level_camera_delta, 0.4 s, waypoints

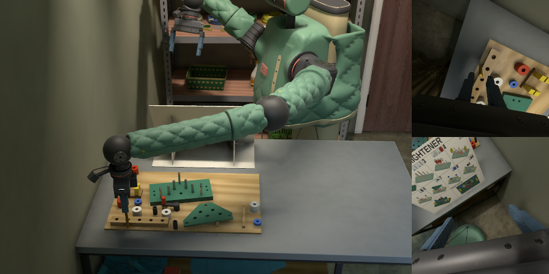R -101 810 1958, -18 90 -39, -91 -1 41, 110. L -274 1039 1271, 0 100 0, -12 0 99, 25. Base. Camera 1140, -1 53 85, 100 2 0

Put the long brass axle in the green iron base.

R499500500500500500500 L500531501500500500500 B500500500
